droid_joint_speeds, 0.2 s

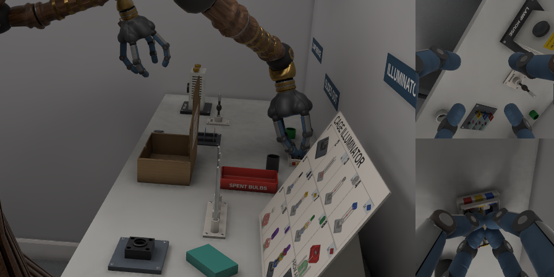R joints 24 54 -90 45 41 -69 118, 810 -309 32, 13 -32 -94, 11 -94 34, 7, tips 0 -13 179, 13 0 178, 0 13 179, -13 0 179. L joints -73 -24 56 127 11 -90 -104, 543 230 190, 40 -1 -92, 59 77 25, 89, tips 0 55 179, 55 0 179, 0 -55 179, -55 0 179. Torso joints 627. Base. Camera -119 -1523 565, 43 84 -32, 90 -44 5

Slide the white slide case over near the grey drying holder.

[0.01, -0.06, 0.00, 0.24, -0.11, -0.16, 0.20, 0.97, 0.000, 0.000, 0.000, 0.000, 0.000, 0.000, 0.000, 0.000, 0.000, 0.000, 0.000, 0.000, 0.00, 0.00, 0.00, 0.00, 0.00, 0.00, 0.00, 0.54, 0.000, 0.000, 0.000, 0.000, 0.000, 0.000, 0.000, 0.000, 0.000, 0.000, 0.000, 0.000, 0.000, 0.000, 0.000, 0.00]
